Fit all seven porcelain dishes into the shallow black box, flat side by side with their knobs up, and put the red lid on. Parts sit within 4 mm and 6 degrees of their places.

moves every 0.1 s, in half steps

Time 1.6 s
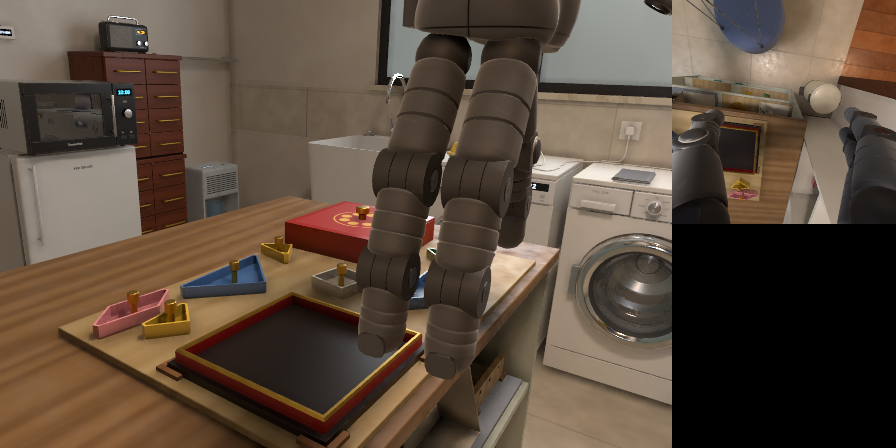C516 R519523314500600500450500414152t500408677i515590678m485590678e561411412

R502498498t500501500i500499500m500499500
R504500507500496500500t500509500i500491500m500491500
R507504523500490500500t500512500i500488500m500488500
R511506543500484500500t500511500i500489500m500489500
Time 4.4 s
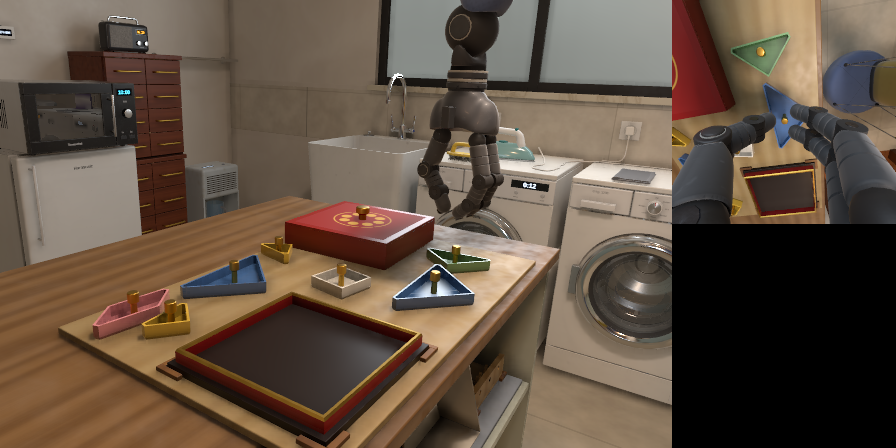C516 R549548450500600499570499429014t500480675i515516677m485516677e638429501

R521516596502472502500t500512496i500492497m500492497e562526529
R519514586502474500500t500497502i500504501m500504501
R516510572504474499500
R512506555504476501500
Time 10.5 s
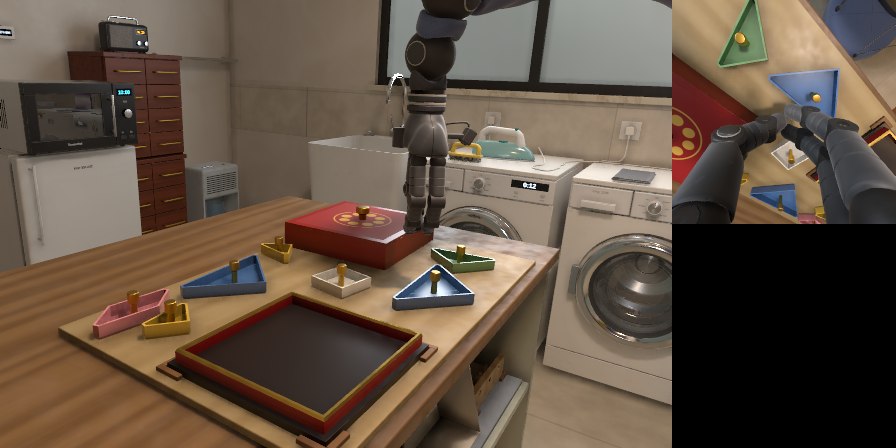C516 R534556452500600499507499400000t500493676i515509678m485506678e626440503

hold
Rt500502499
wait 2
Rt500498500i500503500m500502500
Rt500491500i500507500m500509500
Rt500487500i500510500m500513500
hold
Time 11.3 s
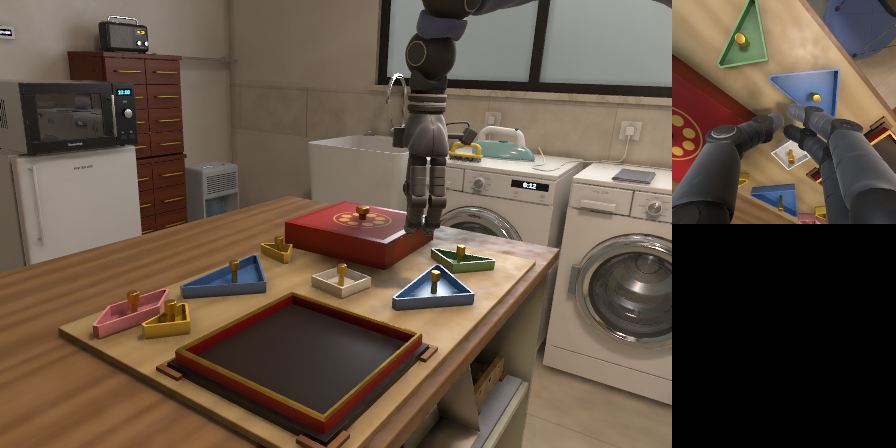C516 R534556452500600499507499400005t500486676i515514678m485513678e626440503

hold
hold
hold
hold
hold
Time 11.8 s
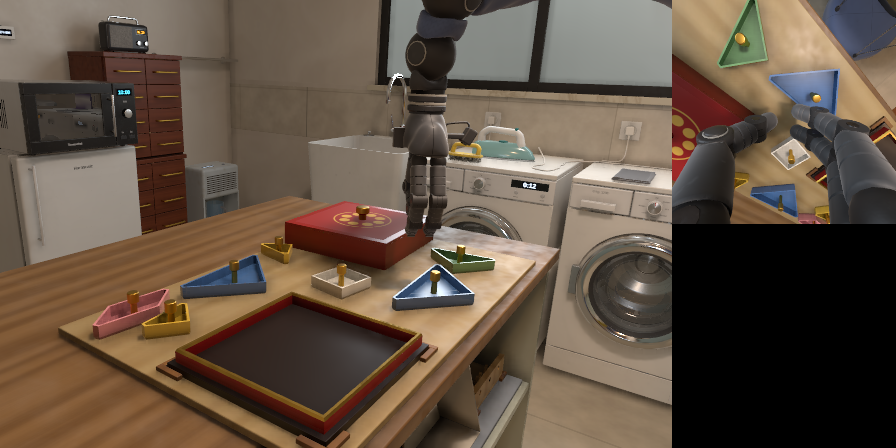C516 R534556452500600499507499400017t500480676i515519678m485519678e626440503

R502510498500490500500
R504518499500476500500
R514504509502462500500
R531486522502452500500
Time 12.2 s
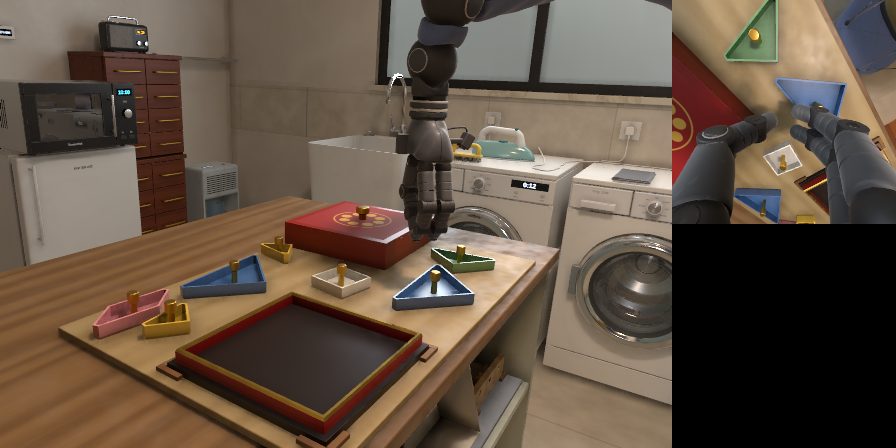C516 R536558454501600499529499404017t500480676i515519678m485519678e627441503

R549482536500450500500e564494519
R562486548500450502500e579498522
R567494553500448500500e581506523
R564502549502448500500
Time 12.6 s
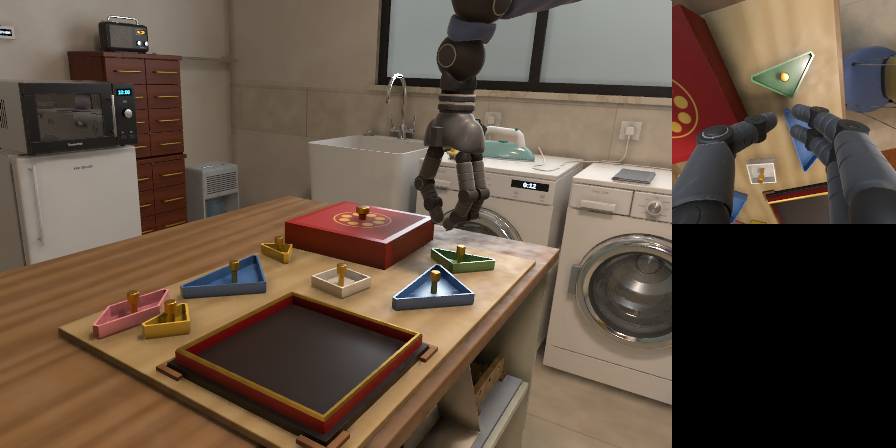C516 R548556464500600499560499420017t500480676i515519678m485520678e643440508

R550512540502448500500
R539518530502450500500
R524522517502460500500
R511520506502472500500e505508505
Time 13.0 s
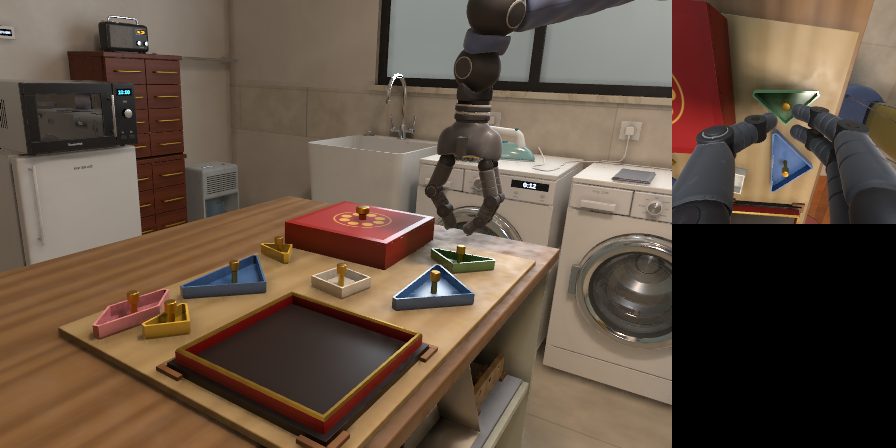C516 R557560471500600500585500447017t500480676i515519678m485520678e653444511

R504512499502484500500
hold
hold
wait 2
R500496498
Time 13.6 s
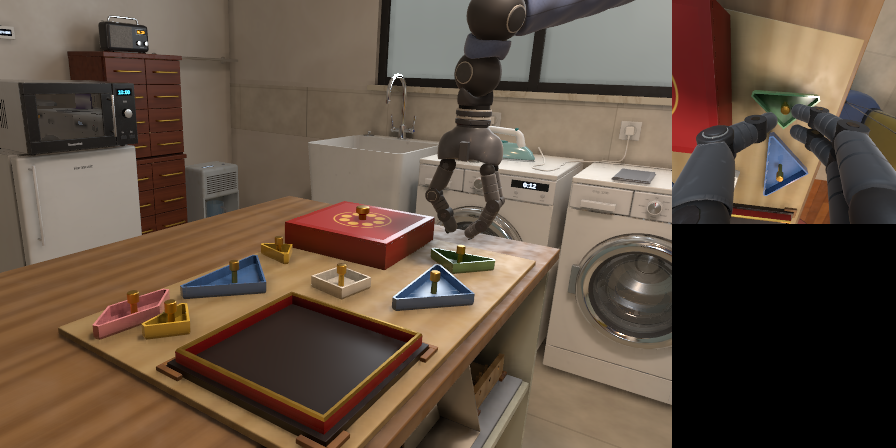C516 R558562472500600501588500453017t500480676i515519678m485520678e653444511

hold
hold
R501496496
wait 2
R502506500
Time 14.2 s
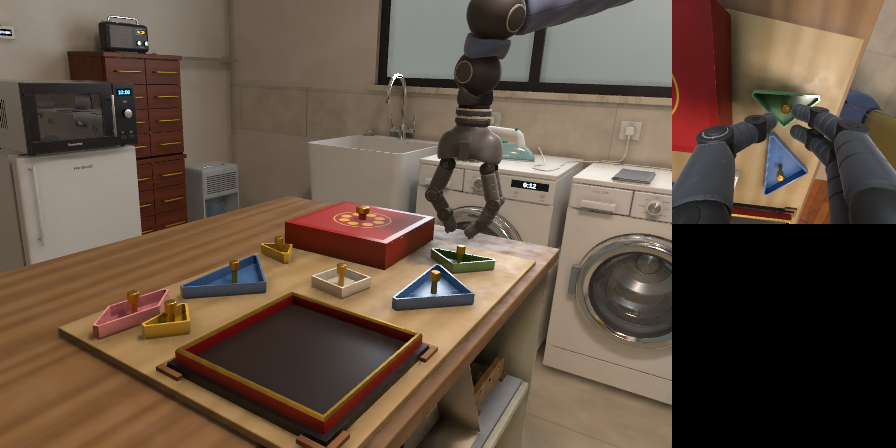C516 R557562472500600501588500453017t500480676i515519678m485520678e653444511

R503518503
R500528502
R500532500
R502528498500500500500
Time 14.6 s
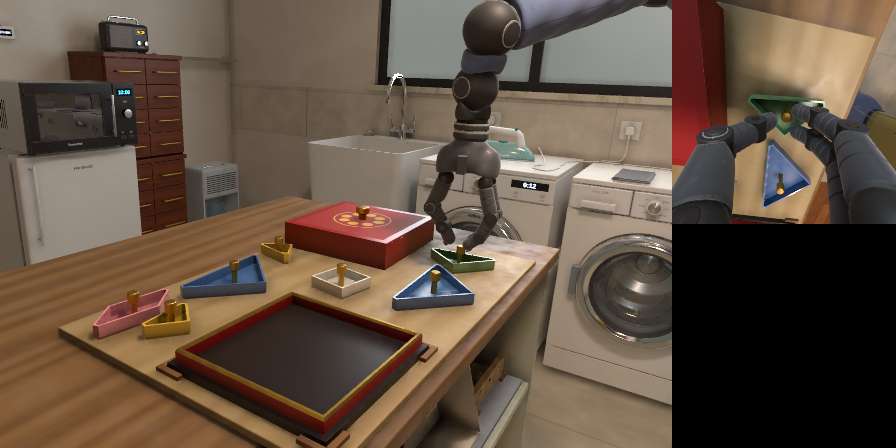C516 R558569473500600500588500453017t500480676i515519678m485520678e652447512

R502520498
R502508498
hold
hold
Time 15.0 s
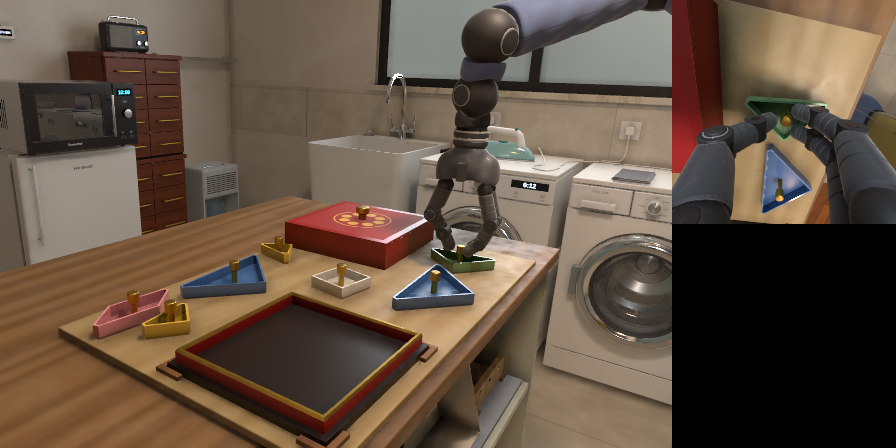C516 R558571473500600500588500453017t500480676i515519678m485520678e651449513

Rt500503500i500497500m500496500
Rt500504500i500496500
Rm500495500
Rt500504500i500496500m500495500
Rt500504500i500496500m500495500
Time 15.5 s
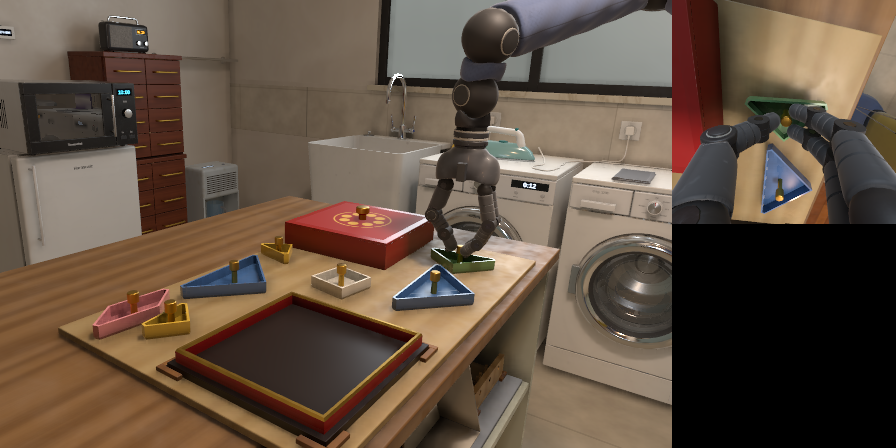C516 R558571473500600500588500453009t500484676i515515678m485515678e651449513

Ri500496500m500495500
Rt500498500i500496500m500495500
Rt500501500i500499500m500499500
Rt500503499i500499499m500499499
hold
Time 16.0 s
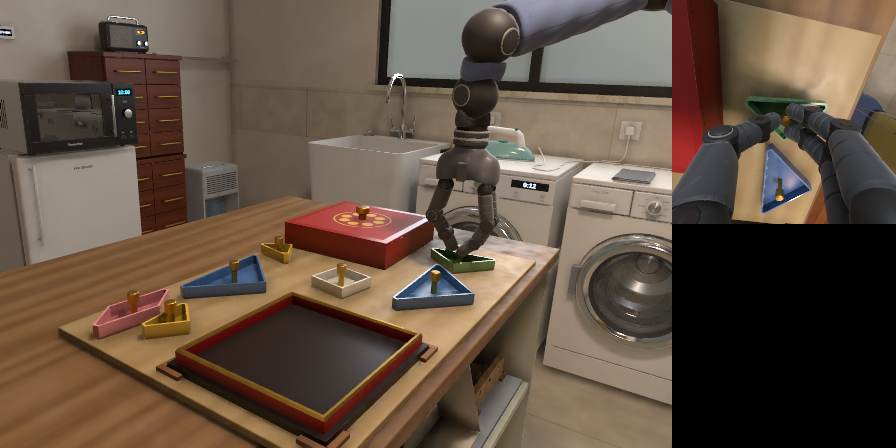C516 R558571473500600500588500453004t500485677i515512678m485511678e651449513

Rt500504499m500499499
hold
Ri500498499
hold
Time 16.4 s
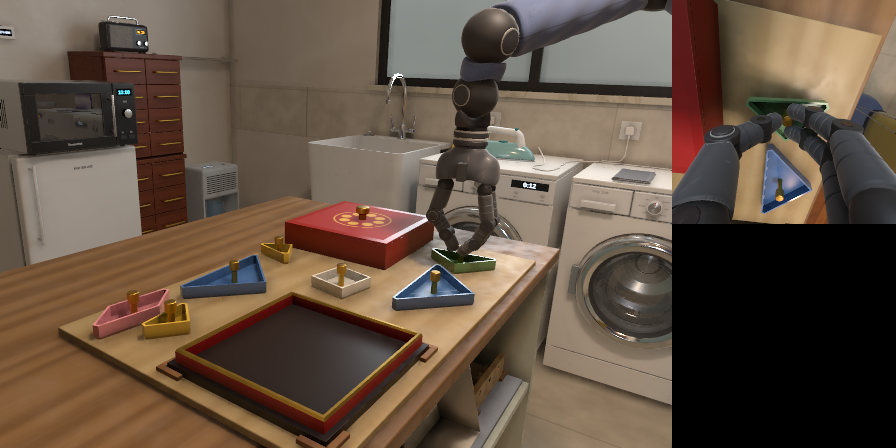C516 R558571473500600500588500453003t500487676i515513678m485511678e651449513

hold
R499484496500512500500
R499468496500528500500e507488496
R494452491500542500500e505480493
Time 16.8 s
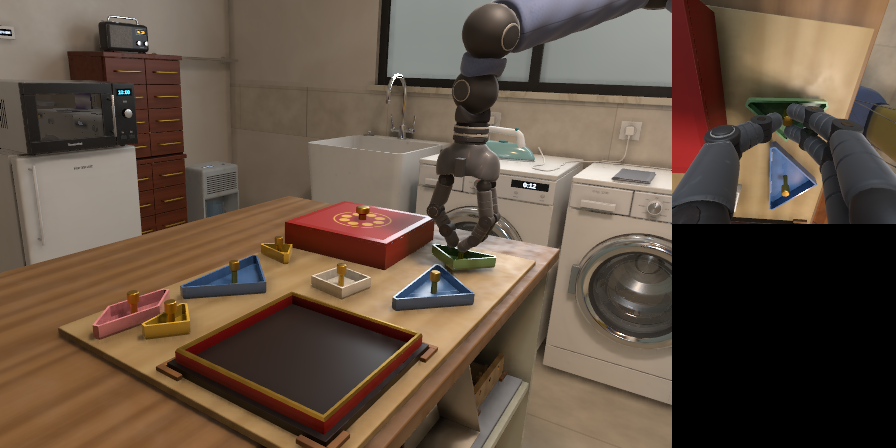C516 R558568472500600500583500444003t500487676i515513678m485511678e652448512

R484442481500552500500e494480491
R466444467500556498500e468476487
R448450450500558498500e444474480
R433464439500558500500e427480475
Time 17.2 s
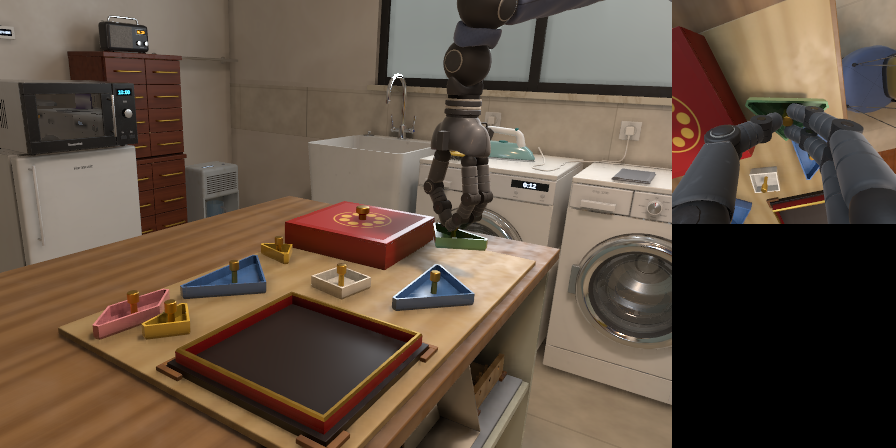C516 R552558467500600500557500418003t500487676i515513678m485511678e645441509

R430478434500558500500e419488475
R430488434500556500500e416494473
R430494432498556500500e418502473
R430496434498558500500e420506473
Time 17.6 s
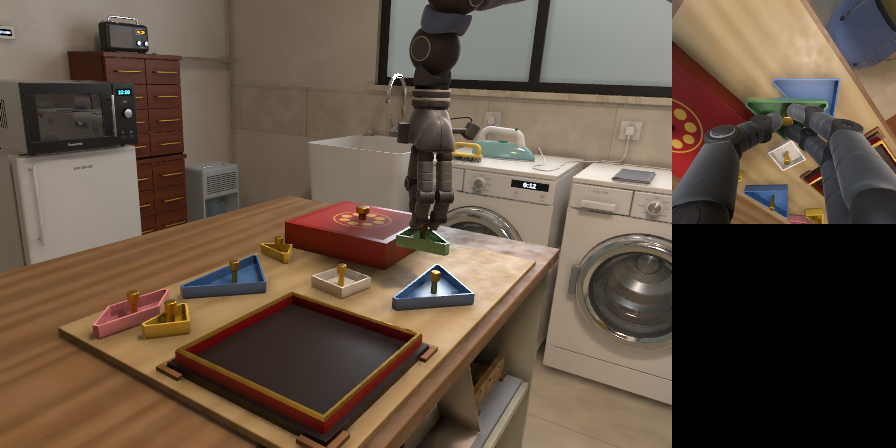C516 R534554451501600499511499401003t500487676i515513678m485511678e625439502

R432498433500558500500e420508471
R430496432500558502500e421510466
R430498432498558502500e424506462
R430496432498558502500e427482449
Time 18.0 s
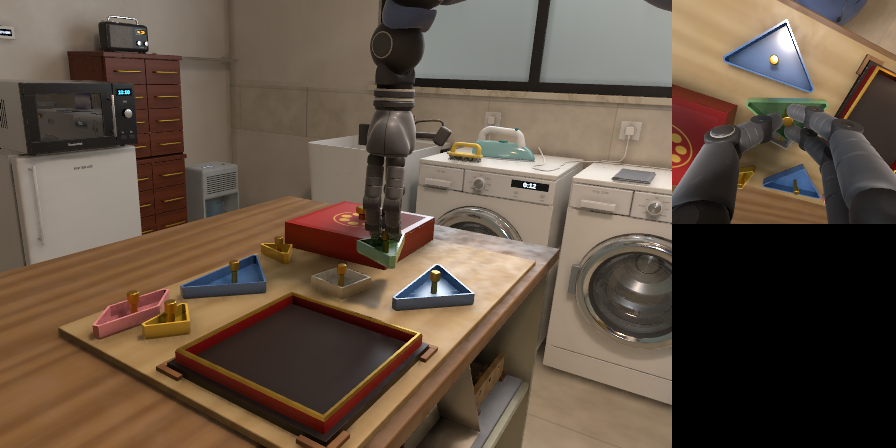C516 R518554437500600499466499406003t500487676i515513678m485511678e607439493

R430496432500556502500e426484445
R430496432500558502500e426506453
R430500434498558502500e429520456
R433504437498556502500e431524456
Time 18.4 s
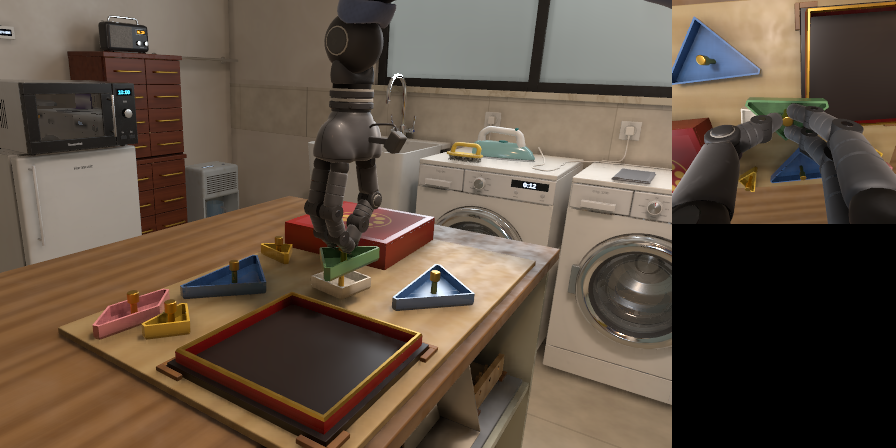C516 R504554424500600499433499426003t500487676i515513678m485511678e589438481

R435508439498558502500e434530459
R448514448500558502500e443528463
R461522462500554502500e459506462
R478524476500546502500e476502475
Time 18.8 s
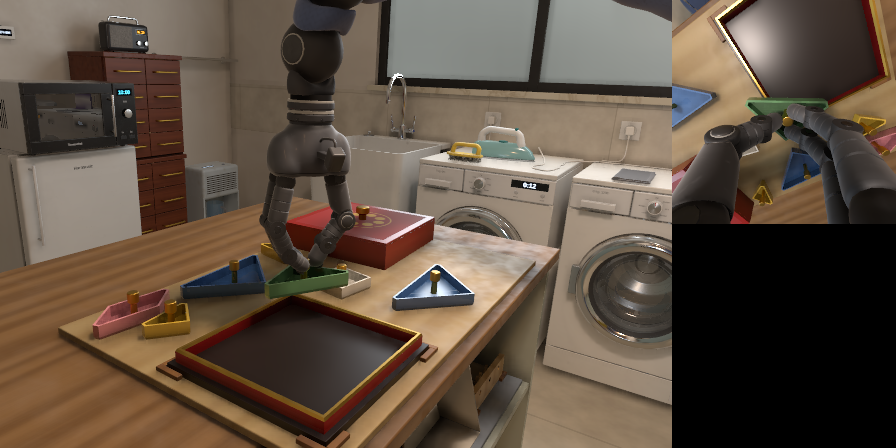C516 R489559411499600499406499467003t500487676i515513678m485511678e577441471

R491518488500532502500e487514495
R499512496500516502500e495516503
hold
hold
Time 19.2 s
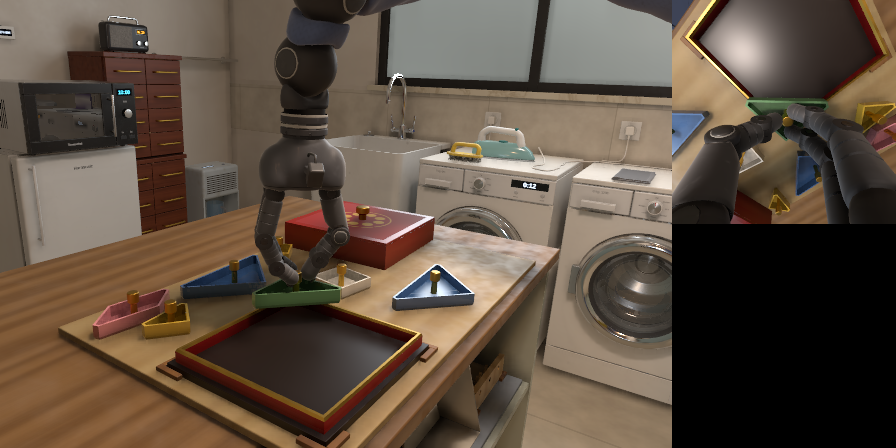C516 R488562410498600500402498482003t500487676i515513678m485511678e575442470

R501496496
R501498496500500500500
R502500489502506502500
R503502485504510501500
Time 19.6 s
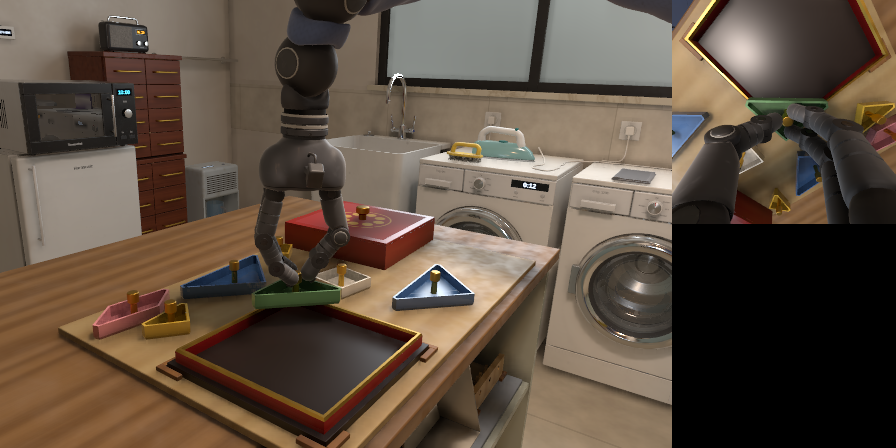C516 R488562409498600500401498484003t500487676i515513678m485511678e574443470

R501504487
R501504496
R502510500
R502514500
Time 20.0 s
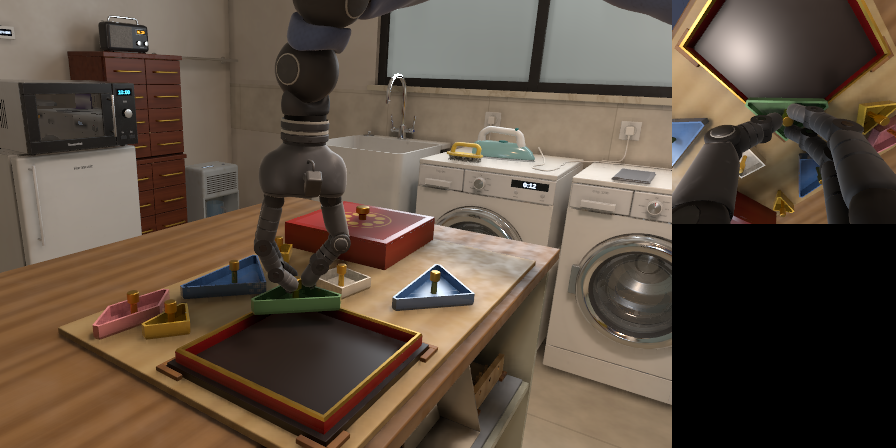C516 R488564408498600502401498486003t500487676i515513678m485511678e573444469

R500516500
R500514502
R501510504
R501506504
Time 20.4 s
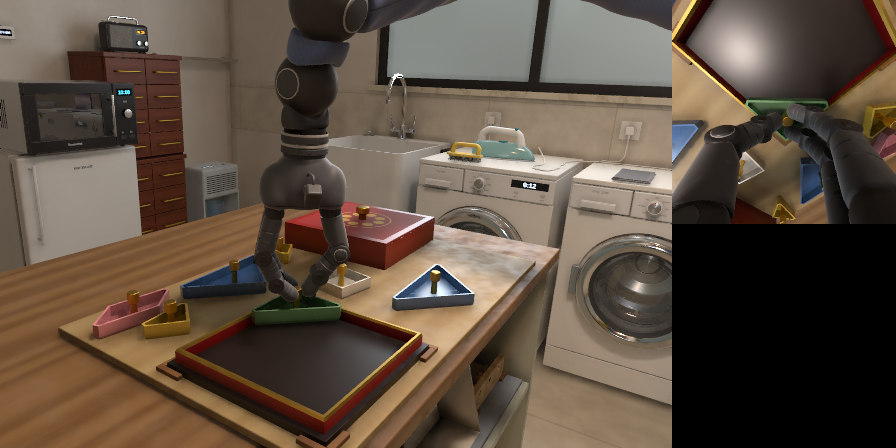C516 R488567409498600502401498486003t500487676i515513678m485511678e573446470

R500504500
R500502498t500502499i500498500
Rt500501500i500499500m500499500
Rt500499500i500501500m500501500
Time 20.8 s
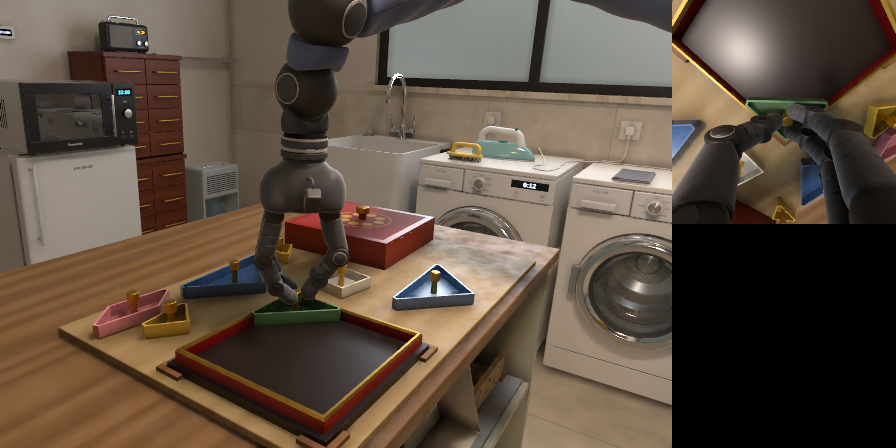C516 R488569410498600502401498486004t500486676i515513678m485511678e572447470

Rt500498500i500502500m500503500
Rt500496500i500504500m500504500
Rt500495500i500505500m500505500
Rt500495500i500506500m500506500
Rt500496500i500503500
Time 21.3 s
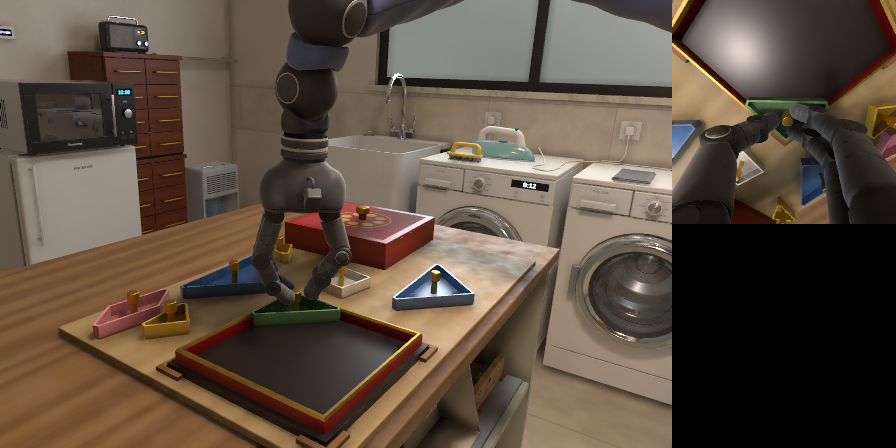C516 R488569410498600502401498486013t500481676i515518678m485516678e572447470

hold
hold
hold
hold
R501484496500504500500
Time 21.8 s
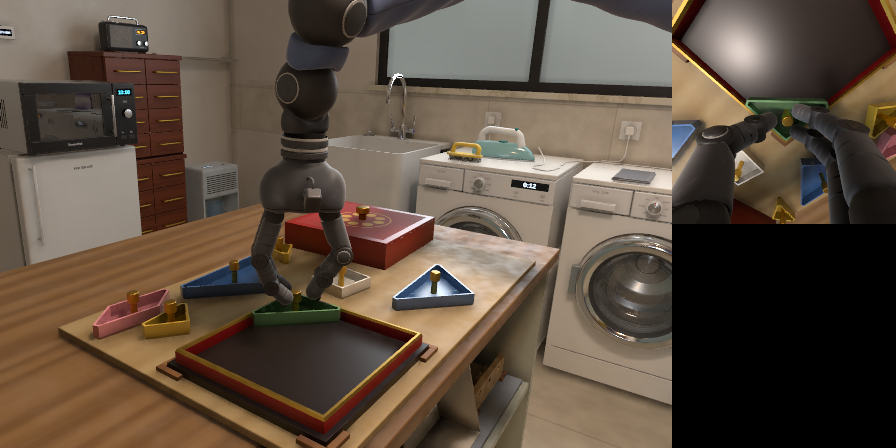C516 R488568410498600502401498486018t500479676i515519678m485519678e572447470

R497470497500508500500e501486494
R481464498500508500500
R461464498500510498500
R436474500500512498500
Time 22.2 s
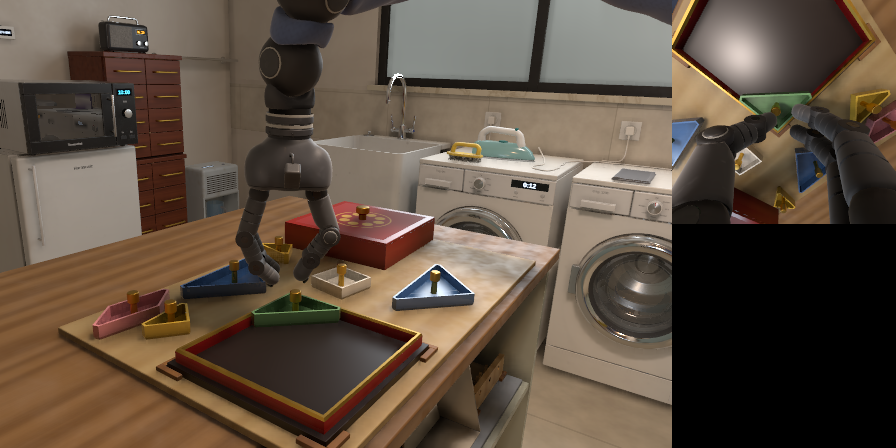C516 R482561410499600501400499494018t500479677i515519678m485519678e571444467

R416486498500512500500e454510449
R405494498500514500500e445514436
R403494499502512500500
R403494499502512502500
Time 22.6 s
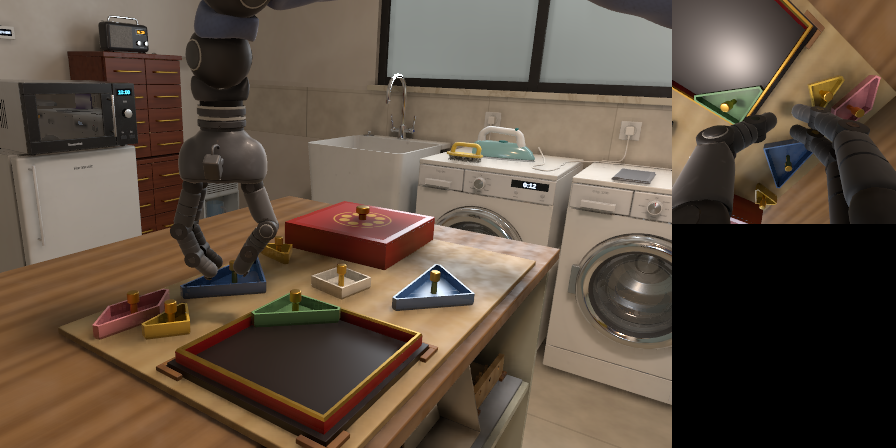C516 R460560410500600501400500504018t500479677i515519678m485519678e560446454

R403496499500512502500
R408500500500512502500
R412500499500512502500e443536410
R423502496500512502500e450536413
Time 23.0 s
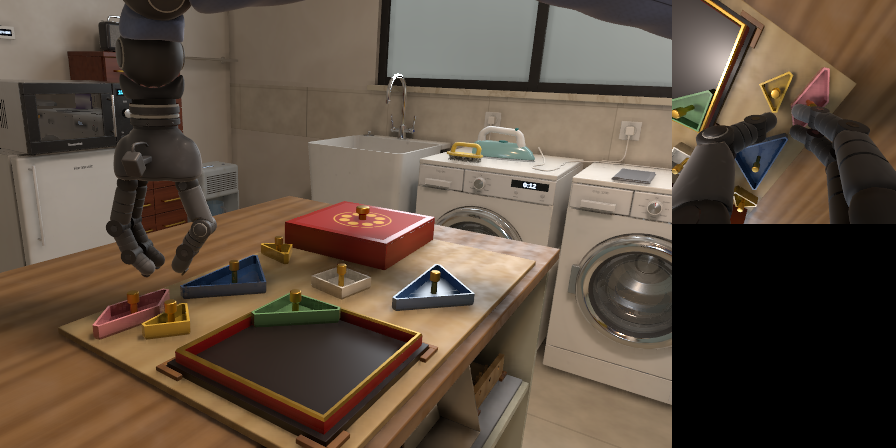C516 R440560411501600499401501513018t500479676i515519678m485519678e548453436

R438502497502512502500
R457506499502510502500
R473508498500506502500
R487504499
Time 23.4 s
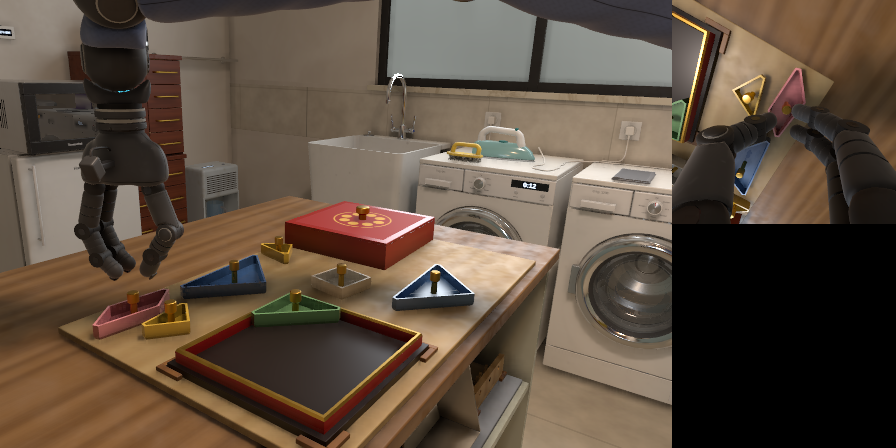C516 R431562411501600499402501520018t500479676i515519678m485519678e540460423

hold
R502498500502500502500
hold
hold
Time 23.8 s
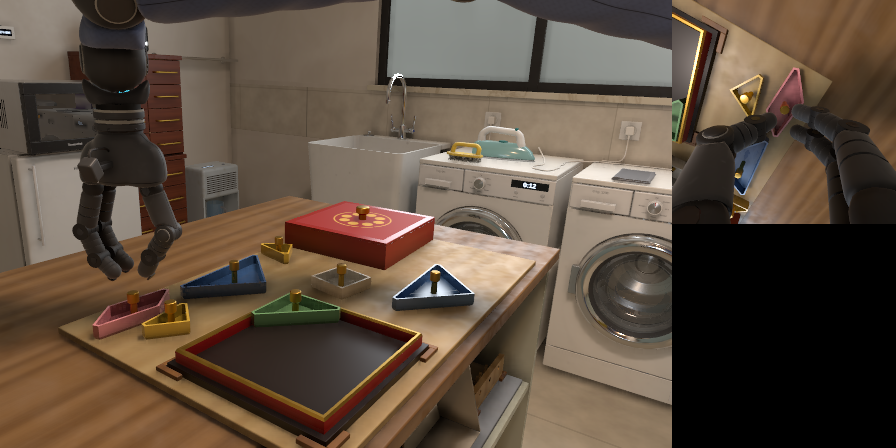C516 R431562411500600500402500520018t500479676i515519678m485519678e540460422

R503508495
R505518493
R505528495
R503532497
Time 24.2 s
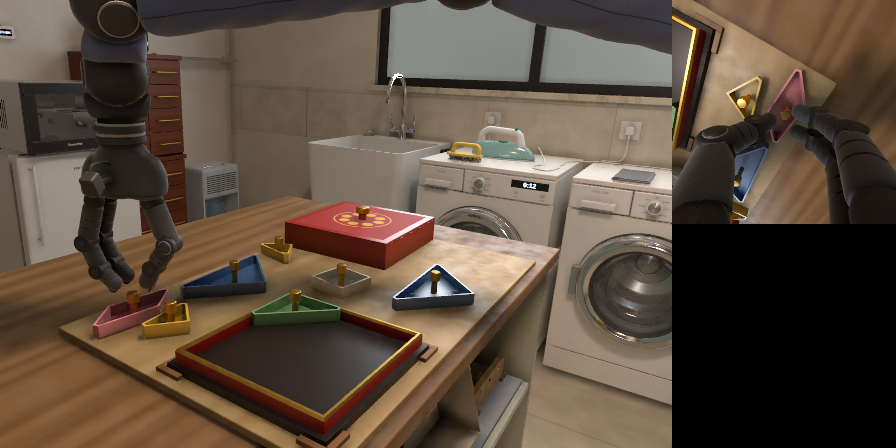C516 R431567410500600500402500520018t500479676i515519678m485519678e540462423

R502530498
R502520498
R503508497
hold
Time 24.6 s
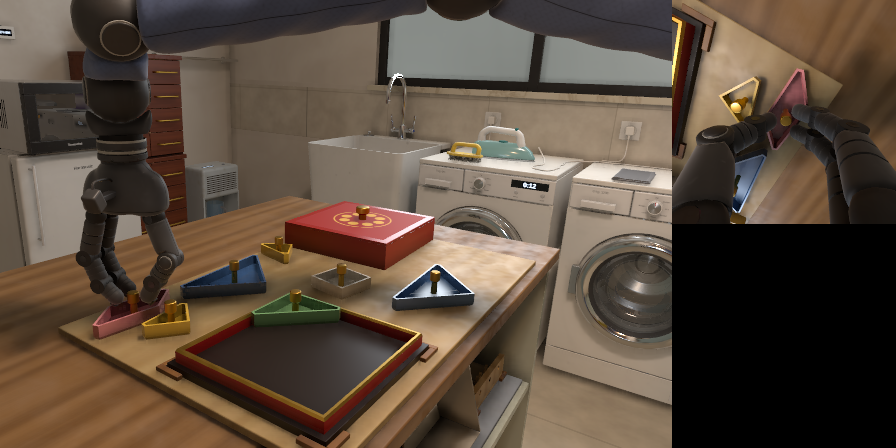C516 R431571410500600500402500520018t500479676i515519678m485519678e539465424

R502498498
Rt500504500i500496500m500496500
Rt500505500
Ri500495500m500496500
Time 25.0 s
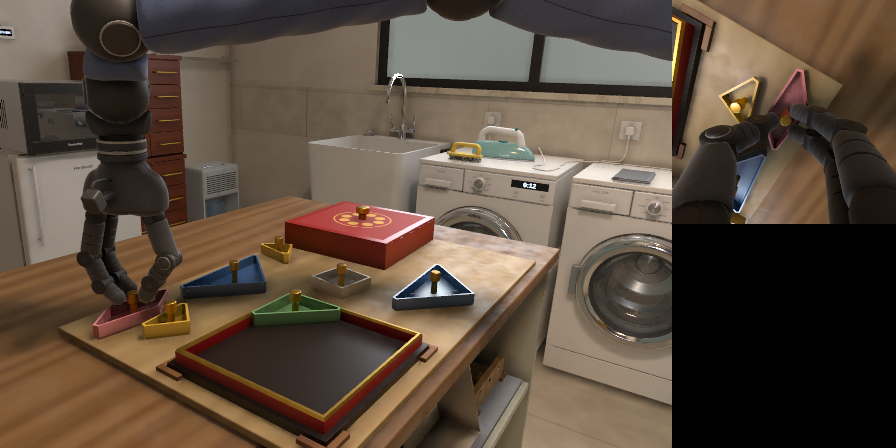C516 R431571410500600500402500520011t500483677i515516678m485516678e539465424

R503498497t500505500i500495500m500495500
Rt500505500i500495500m500495500
Rt500505500i500495500
Rt500499500i500501500m500495500
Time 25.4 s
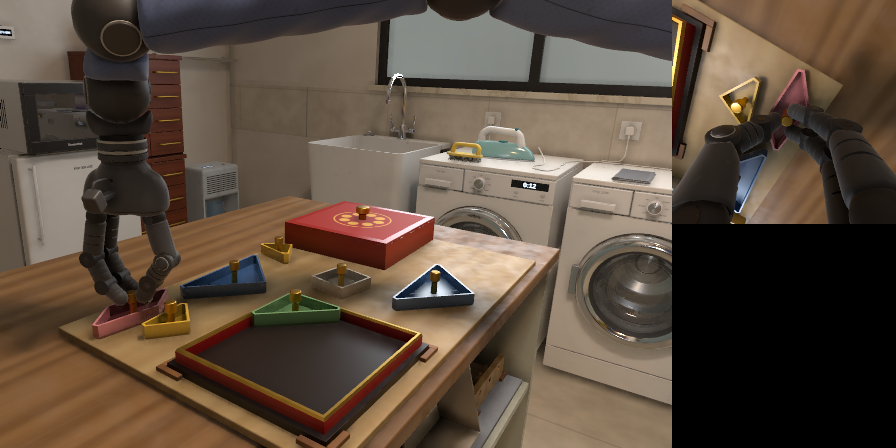C516 R431571410500600500402500520004t500486677i515514679m485512678e540465424

Rm500495500
Rt500502499i500497499m500500499
Rt500506499i500495499m500500499
Rm500500499
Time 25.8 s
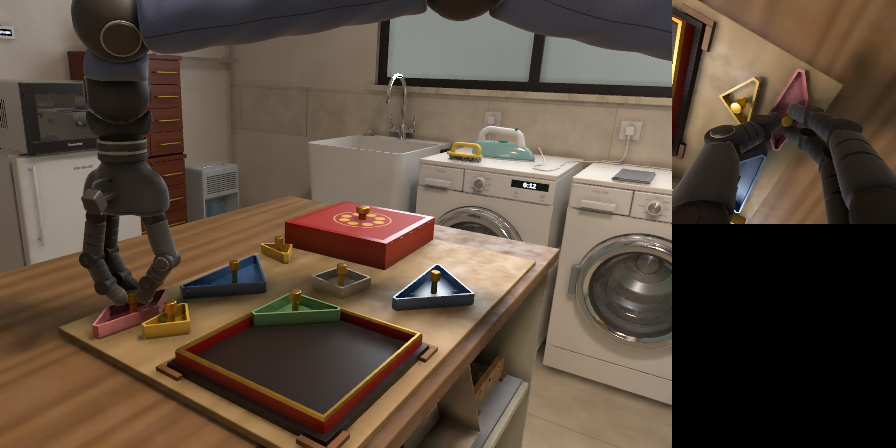C516 R431571410500600500402500520003t500486677i515514678m485510677e539465424

hold
hold
Rt500503498
hold
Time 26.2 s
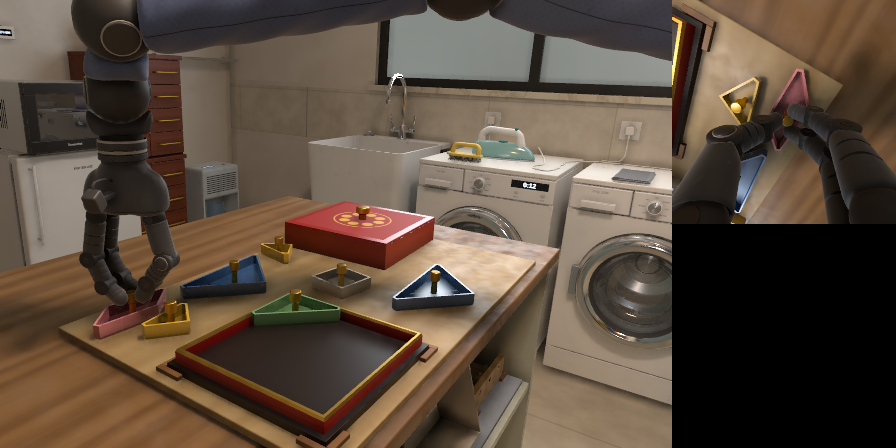C516 R431571410500600500402500520002t500487677i515514679m485510677e539465424

hold
hold
hold
R504498499
hold
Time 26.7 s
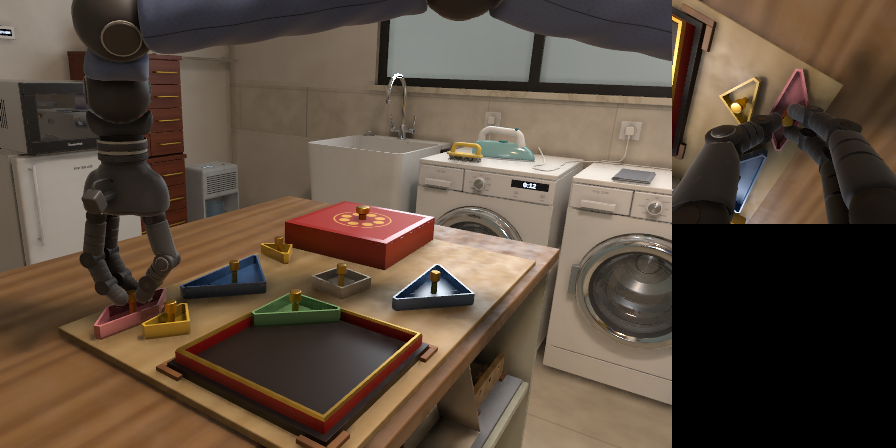C516 R431571410500600500402500520002t500487677i515513679m485510677e540465425

hold
hold
R502482498500490500500
R503464497500478500500
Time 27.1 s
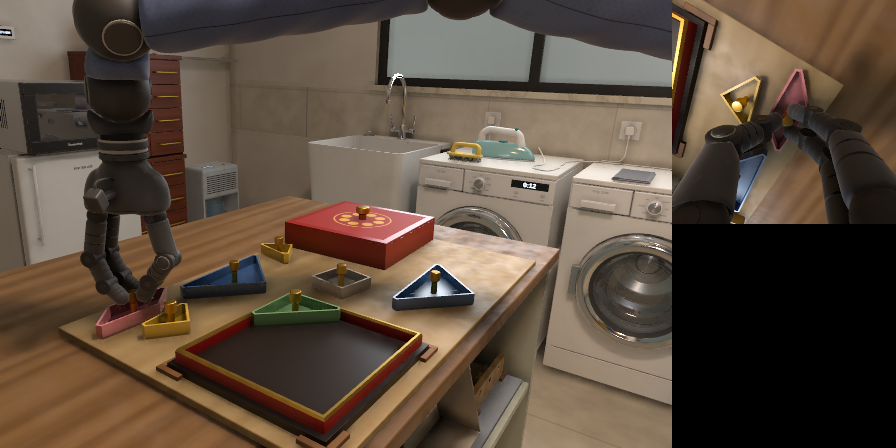C516 R432571410500600500402500519002t500487677i515513679m485510677e540464425

R511442495500466502500e509454494
R521426493500456502500
R547422492500452500500
R571432488500452500500
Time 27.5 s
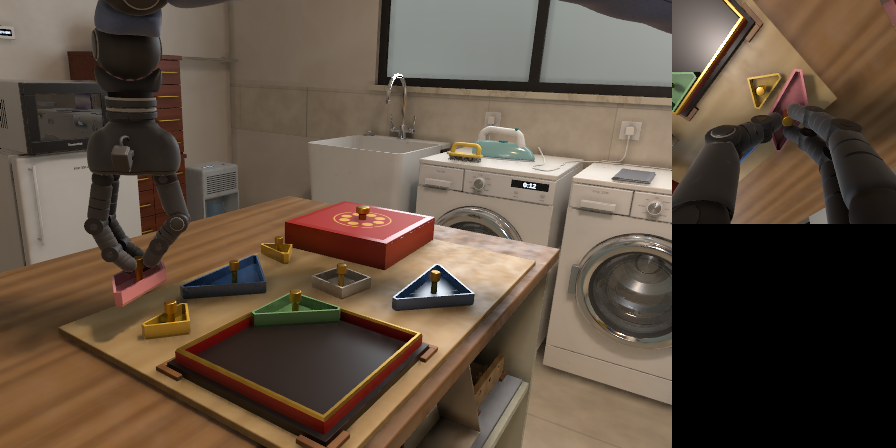C516 R437556409499600500401499485002t500487677i515513679m485510677e546449429

R591450486500454500500
R603468483498452498500t500503499i500495498e557440565
R607484483498452498500
R608494480500452498500
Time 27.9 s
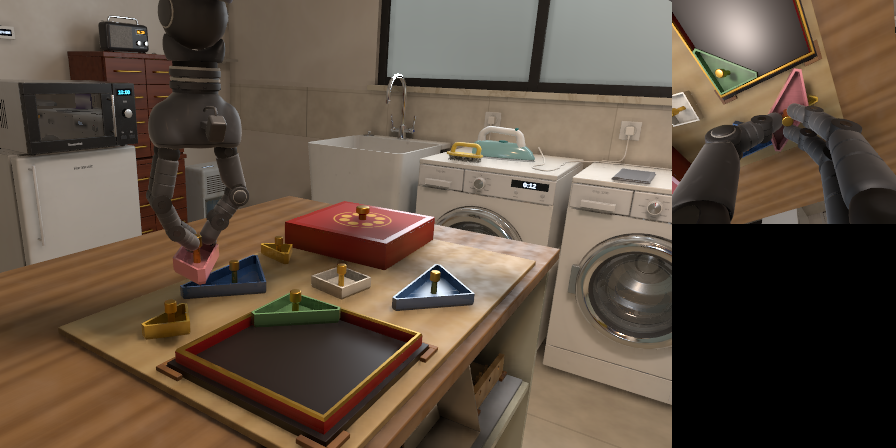C516 R458549406498600500413498450002t500487677i515513679m485510677e561434445

R608498480499452496500e550468552
R608498480499452496500e552468548
R608500480498452498500e551472546
R608502480498452498500e551476544
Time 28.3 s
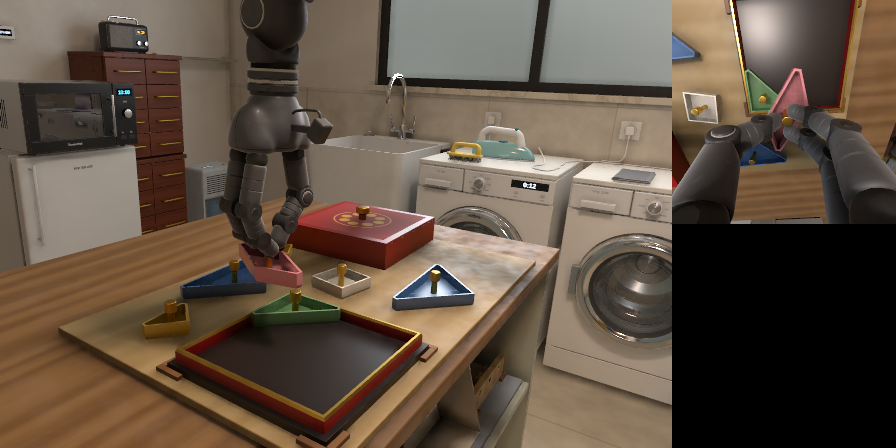C516 R482549402498600500438498422002t500487677i515513679m485510677e573426456

R607510483500452498500e546484539
R599522482500454498500e536494535
R577538485497452497500e518506527
R551546491499454496500e503512516
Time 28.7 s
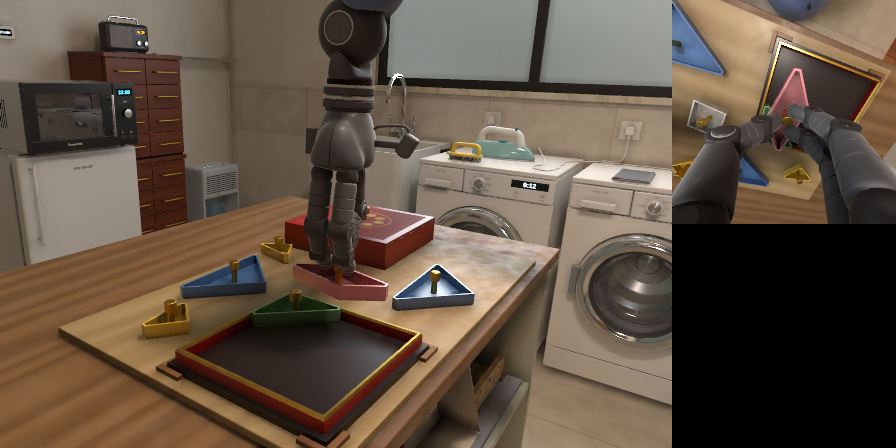C516 R501553399498600499466498406002t500487677i515513679m485510677e582423464

R527544492500462498500e493518508
R511532495500474498500e491518504
R503516497500486500500e493512504
Re497506503
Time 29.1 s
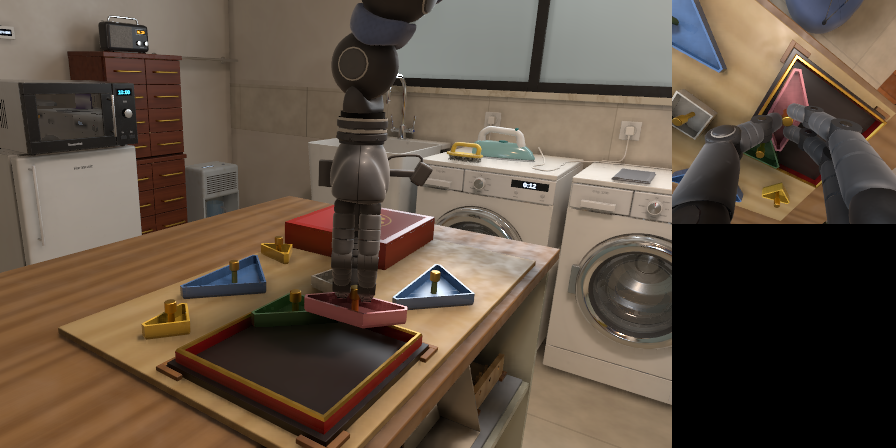C516 R506562398500600498491498400002t500487677i515513679m485510677e581425464

hold
hold
R502498498
hold
R500498498500504500500
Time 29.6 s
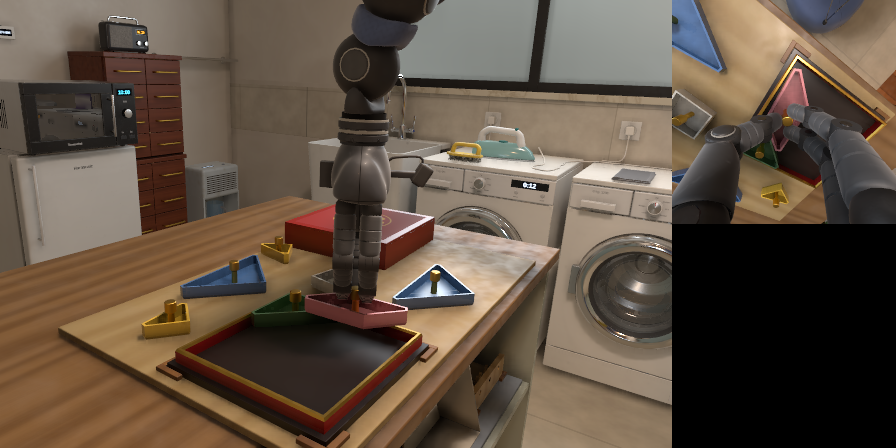C516 R507562398499600498492498400002t500487677i515513679m485510677e581425464

R500500498500512500500
R500504498500514500500
R500506498
R502510498
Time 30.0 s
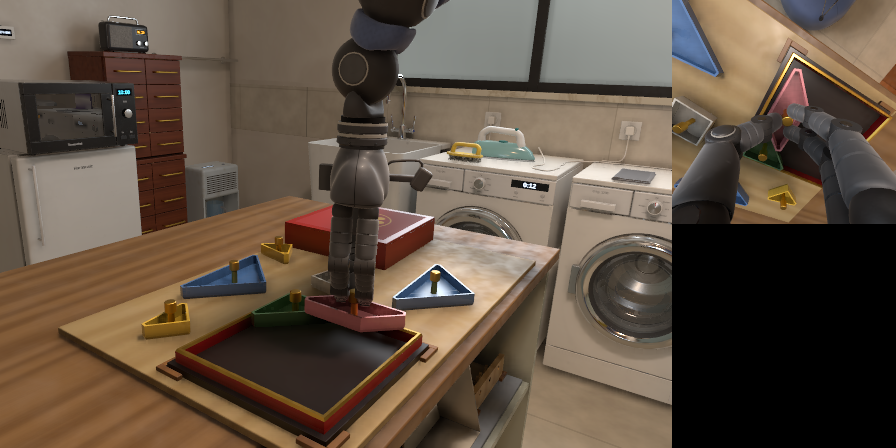C516 R506563399499600498484498401002t500487677i515513679m485510677e580427465

R502512498
R502514498
R502516500
R504514501
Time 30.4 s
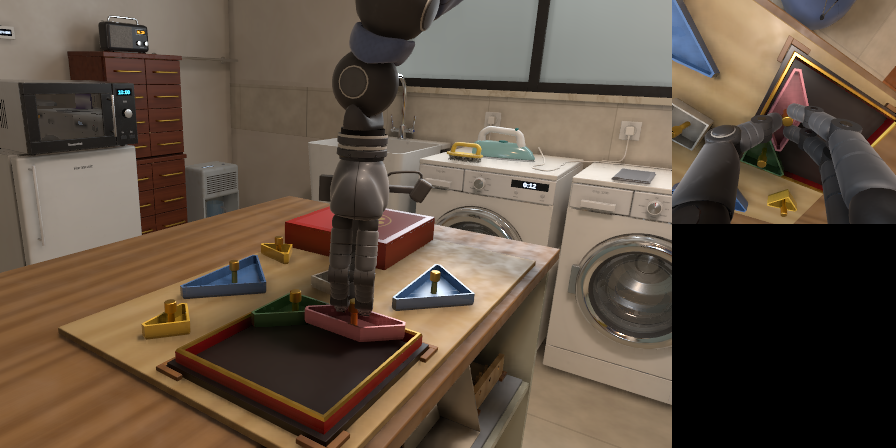C516 R507567399499600498484498401002t500487677i515513679m485510677e579429466

R504510501
R502506500e498502498
Re497500497
R502498498t500502499i500498499
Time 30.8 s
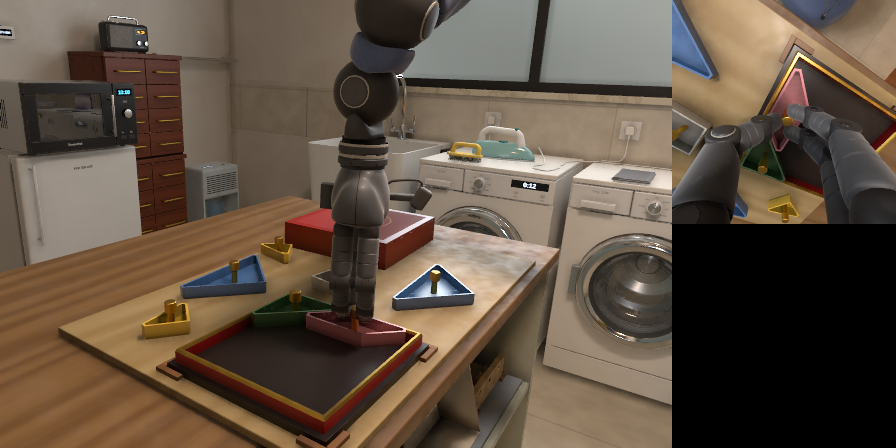C516 R507569399499600498484498401002t500487677i515513679m485510677e579430466

R502500498t500501500i500500501m500500501
Rt500498500i500502500m500502500
Rt500497500i500503500m500503500
Rt500495500i500504500m500505500
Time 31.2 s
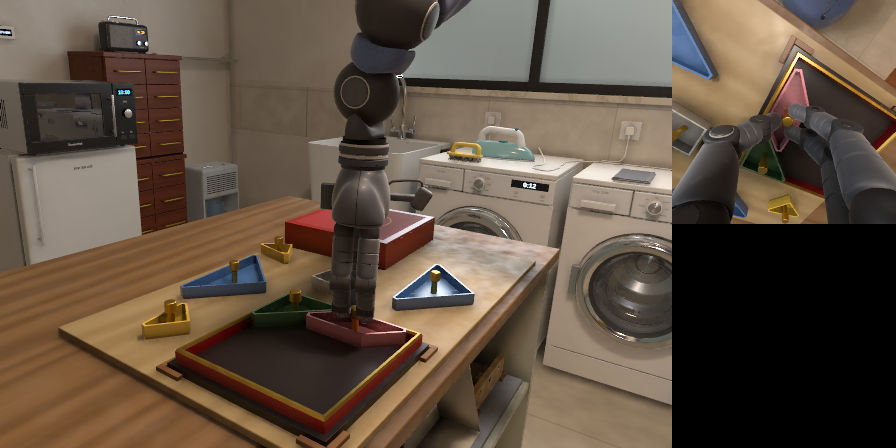C516 R507569399499600498484498401006t500485677i515515679m485511677e579430466

Rt500494500i500506500m500508500
Ri500505499m500508500
Ri500503499m500505500
Ri500501500
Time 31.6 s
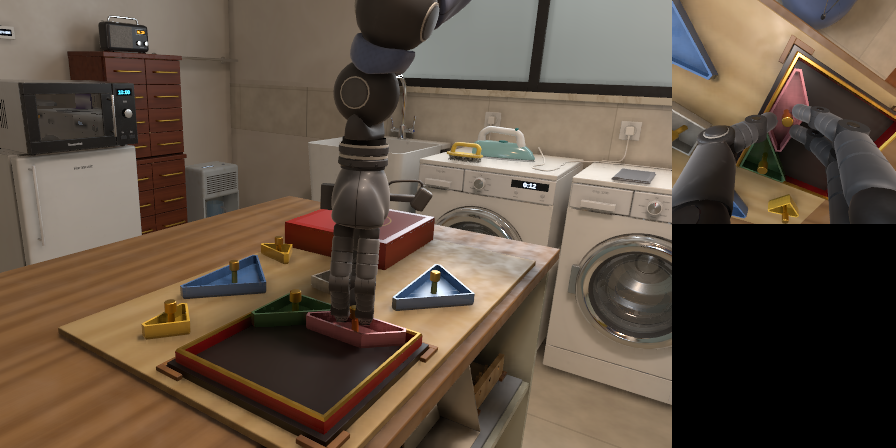C516 R507569399499600498484498401018t500479677i515520678m485519678e579430466

hold
Ri500499500
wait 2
R502482498
R504466499502498500500
R516462515502496500500
